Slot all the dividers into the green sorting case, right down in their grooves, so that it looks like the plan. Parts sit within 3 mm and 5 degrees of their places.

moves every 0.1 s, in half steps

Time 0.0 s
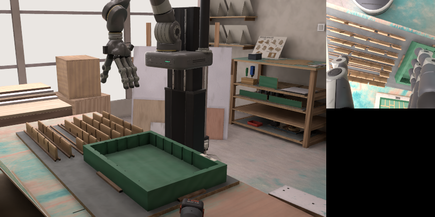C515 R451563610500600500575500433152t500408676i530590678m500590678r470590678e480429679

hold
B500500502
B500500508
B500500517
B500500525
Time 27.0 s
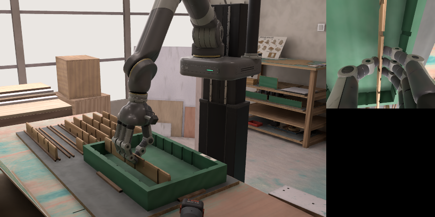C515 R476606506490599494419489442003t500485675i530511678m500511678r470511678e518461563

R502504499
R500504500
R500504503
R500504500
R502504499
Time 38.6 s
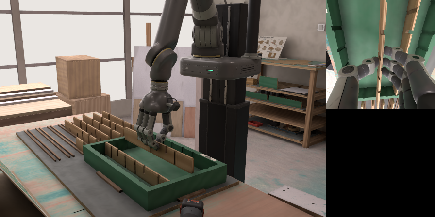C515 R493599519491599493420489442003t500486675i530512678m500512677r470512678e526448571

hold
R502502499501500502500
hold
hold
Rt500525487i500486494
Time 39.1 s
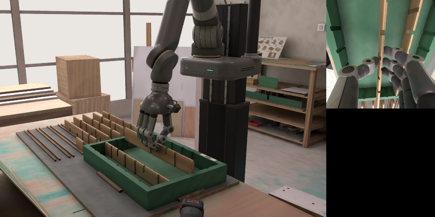C515 R493600519491599494420489442003t500486675i530512677m500512677r470512678e527449570

R502502499
R502504499
R500506500
R500508500
R502508499
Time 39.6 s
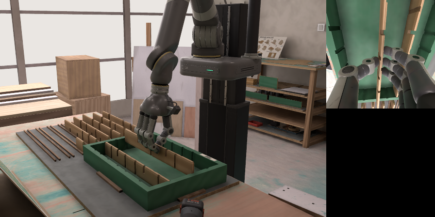C515 R493602519491599494420489442003t500486675i530512677m500512677r470512678e527449569

R503506498
R502506499
R500506500
R502506499r500485493
R503506498
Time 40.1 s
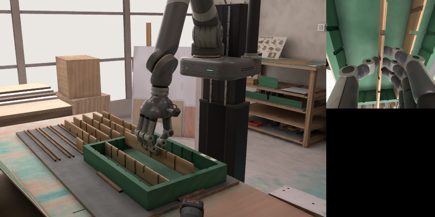C515 R493604519491599494419489442003t500486675i530512677m500512677r470512678e526451568

R502504499
R500504500
R500506500
R502506499
R502506499
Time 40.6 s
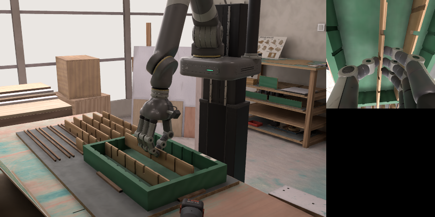C515 R493605519491599494420489442003t500486675i530512677m500512677r470512678e526452567

R500504500
R500504500
R502506499
R502506499
R500504500
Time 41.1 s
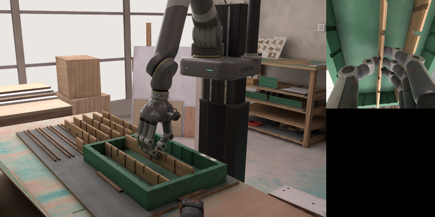C515 R493607519491599494420489442003t500486675i530512677m500512677r470512678e526453566

R500504500
R502504499
R502504499
R501504502
R501506502
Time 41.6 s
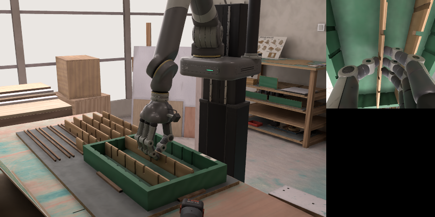C515 R493608519491599494420489442003t500486675i530512677m500512677r470512678e525454566

R502506499
R503506500
R501506502
R501508502
R504510499t500522489i500487495m500488495r500486494
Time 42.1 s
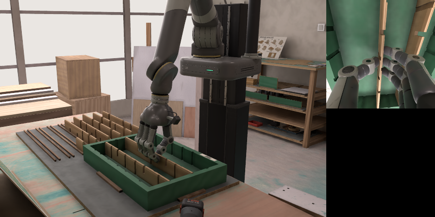C515 R493610519491599494420489442003t500486675i530512677m500512677r470512678e525455565

R504506499t500510496i500494498m500494498r500494498
Rt500499500i500501500m500501500r500501500
R500500500t500498500i500502500m500502500r500502500
Rt500497500i500503500m500503500r500503500
hold
hold
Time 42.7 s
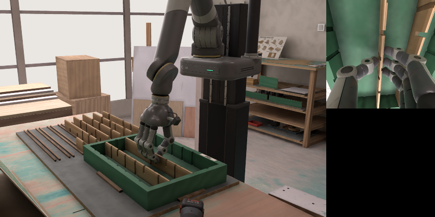C515 R493610519491599494420489441010t500483675i530516678m500516678r470516678e525455564

Rt500499500r500501500
Rt500499500i500501500m500501500r500501500
R500494500t500496500i500503500m500503500r500503500
R500482500
R498462504500502500500
R495438506500506500500
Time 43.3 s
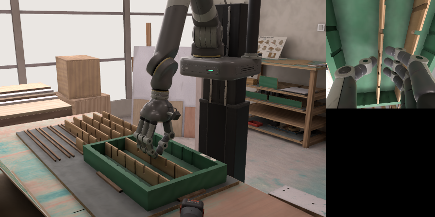C515 R493604520491599494419489443016t500479675i530519678m500519678r470519678e526452567

R484436515500520500500r500501500
R467456530502538499500
R454480542502552499500
R443494551502564499500
R440498553500570500500
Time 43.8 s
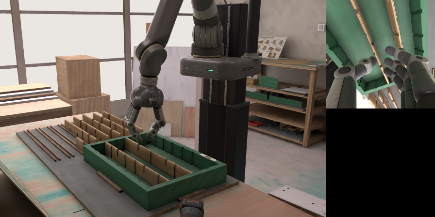C515 R482596530490599499402490484017t500479675i530519678m500519678r470519678e528446572

R438500554500572500500
R438500554500570500500
R440500556500570500500
R440500556500570500500
R438500557500570500500
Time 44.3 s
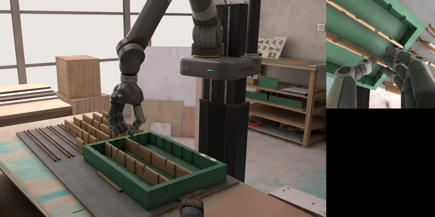C515 R465596545492600505414490550017t500479675i530519678m500519678r470519678e524448571

R437500556500570500500
R438500554500570500500
R438500554500570500500
R438500557500570500500
R438500557500570500500
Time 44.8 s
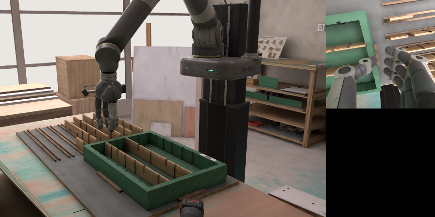C515 R447596560497600509465491593017t500479675i530519678m500519678r470519678e516454569

R439500559500572500500
R440500556500570500500
R437500556498570501500
R438500557498570501500
R439500559500570500500
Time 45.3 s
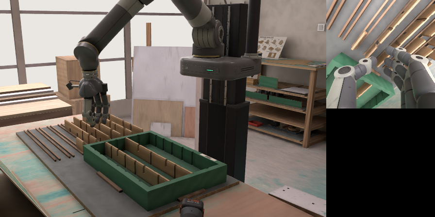C515 R430596576503600508532492594017t500479675i530519678m500519678r470519678e505463569

R440500556500570500500
R438500554500568503500
R446504551500562503500
R457508543498550501500
R471514527500534500500
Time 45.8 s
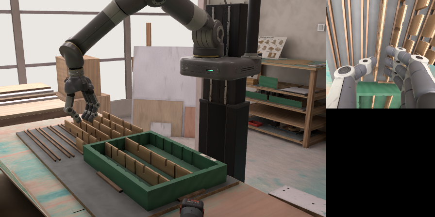C515 R416597589507600505578492562017t500479675i530519678m500519678r470519678e493473571

R485520514500518500500
R495522504
R498522501
R500516500
hold
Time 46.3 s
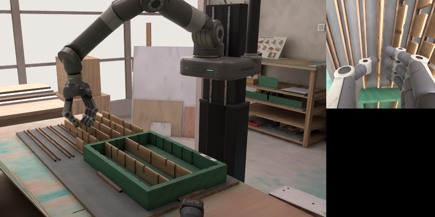C515 R415602590507600504581492558017t500479675i530519678m500519678r470519678e490478571

hold
hold
R502510499
R502522499
R503530498
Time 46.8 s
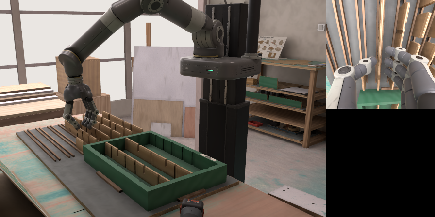C515 R415606589507600504581492558017t500479675i530519678m500519678r470519678e489479570

R502530499t500502500i500498500m500498500r500498500
R501528502t500504499i500498499m500498499r500497499
R501526502t500502500i500497500m500497500r500497500
R502520499t500503500i500496500m500496500r500496500
R500512500t500503501r500496501
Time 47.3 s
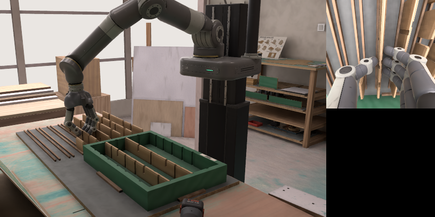C515 R415612589507600504581492558010t500482675i530515678m500515678r470516678e488483570

Ri500496500m500496500r500496500
Rt500504500i500496500m500496500r500495500
Rt500499500i500496500m500496500r500494500
Rt500502500i500499500m500499500r500499500
R500498500t500512495i500495498m500495498r500495497
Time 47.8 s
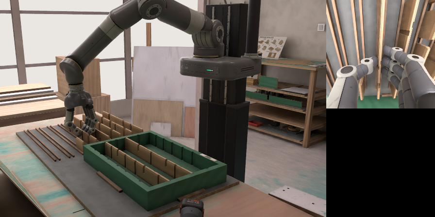C515 R415613589507600504581492558007t500482676i530512678m500512678r470512679e487484570

R500490500t500523489i500491496m500491496r500491495
R500474500t500528485i500487494m500487494r500486493
R500446500
R502422499i500486493m500486494r500486494
R508414494500498500500t500526487
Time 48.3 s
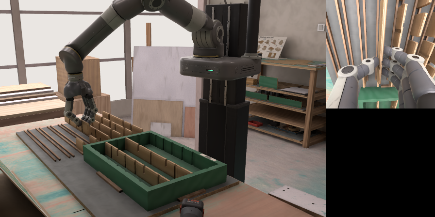C515 R415599589506600504581493558003t500485675i530512678m500511678r470511677e491477571

R518418487500492500500i500486494
R540440467502480499500
R566464445502470499500
R587484426502460499500
R598494418502454499500
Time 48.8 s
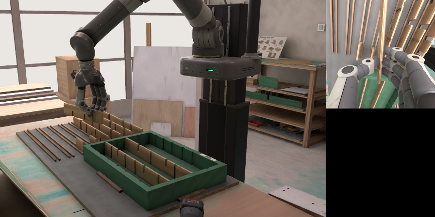C515 R432588576505600505563493578003t500486675i530512678m500512678r470511677e506462568

R603500417502452499500
R603500417502452499500
R604500416502452499500
R604500416502452499500
R604500416502454499500
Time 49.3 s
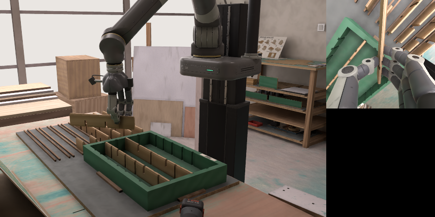C515 R461588553502600508521492597003t500486675i530512678m500512678r470511677e529453565

R603500417500454500500
R603500417500452500500
R603498417502452499500
R603498414500452497500
R601500415499454498500
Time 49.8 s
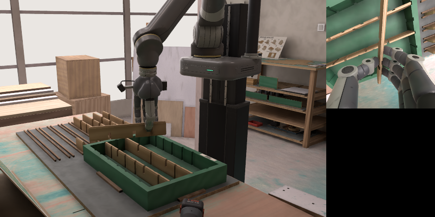C515 R490588530498600509475491597003t500486675i530512678m500512678r470511677e548450565

R601502418500454500500
R599502422500454500500
R585506433500462500500
R564512449500470500500
R535520471499482498500
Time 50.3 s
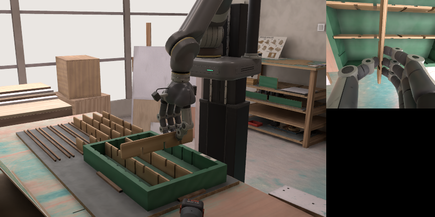C515 R513590512495600508443490582003t500486675i530512678m500512678r470511677e560452563

R513524488
R502524499
R500520500498500501500
R500512500
Rt500525487i500485493r500487495
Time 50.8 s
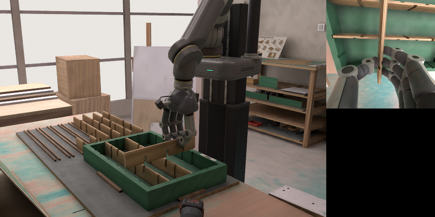C515 R513595512495600508442491581003t500486675i530512678m500512678r470511677e560456560

hold
hold
hold
R500504500500498503500
R501508502500496507500
R501510502
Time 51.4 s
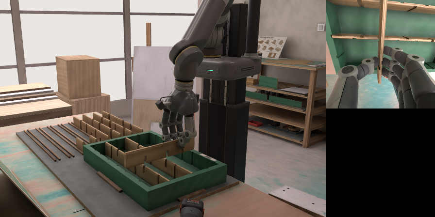C515 R513596512492599508441489580003t500486675i530512677m500512678r470511678e562456560

R501510502
R498510501
R498510501
R500510500
R500512500
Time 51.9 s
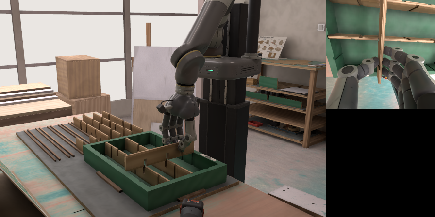C515 R513599512492599508441489580003t500486675i530512677m500512678r470511678e562458559

R500510500
R500508500
hold
hold
hold
R500502500
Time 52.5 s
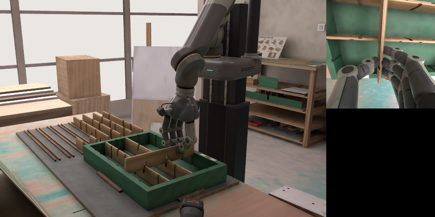C515 R513601512492599508441489580003t500486675i530512677m500512678r470511678e562459558

R500508500502500499500
R502510499
R502510499
R500510500
R500510500499498498500
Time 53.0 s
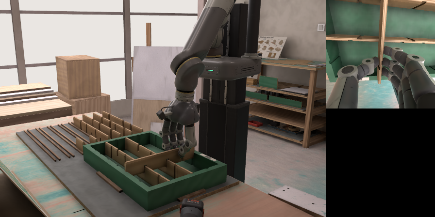C515 R513604512492599509441489580003t500486675i530512677m500512678r470511678e561461557

R502510499
R502508499
R502508499
R500508500
R500510500
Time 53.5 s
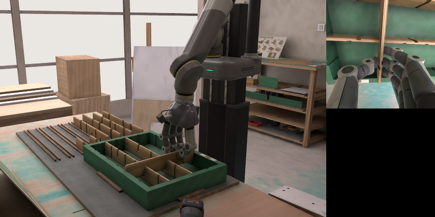C515 R513606512493599508441489580003t500486675i530512677m500512678r470511678e560463556

R500512500
R500512500t500525488m500485493
R498510501500500500500
R497510500
R499510498
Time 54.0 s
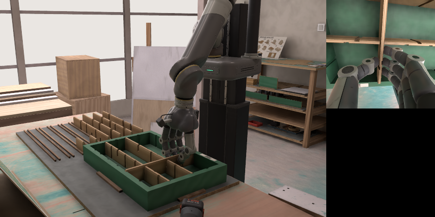C515 R513610512493599508441489580003t500486675i530512677m500511677r470511678e560465554

R500510500
R500510500
R500508500t500513495i500492497m500492497r500493498
Rt500499500i500500501m500499500r500499500
Rt500498500i500501500m500501500r500501500
Rt500497500i500503500m500503500r500503500
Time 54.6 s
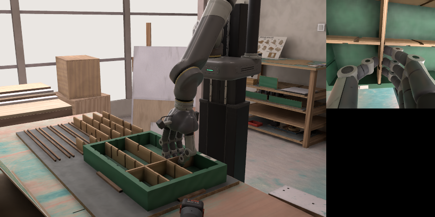C515 R513611512493599508441489580006t500484676i530513678m500513678r470512678e559466553

hold
hold
Ri500501500m500502500r500502500
Rt500499500i500501500m500502500r500503500
Ri500502500
hold
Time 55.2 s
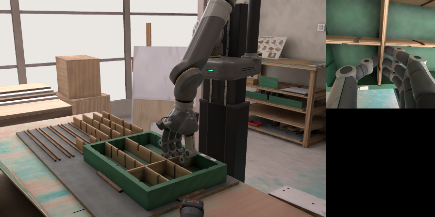C515 R513611512493599508441489580012t500482676i530517678m500516678r470517678e559466553

Rt500499500m500501500
hold
hold
R500488500t500497500i500502500m500502500r500502500
R498472501
R495448506
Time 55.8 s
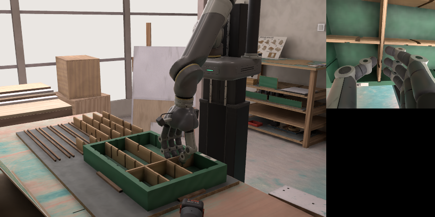C515 R513607512493599508441489580016t500479676i530519678m500518678r470519678e560464555

R488432514500496500500
R468442534500484500500
R445464557502474499500
R424486578502466499500
R413496591500460500500
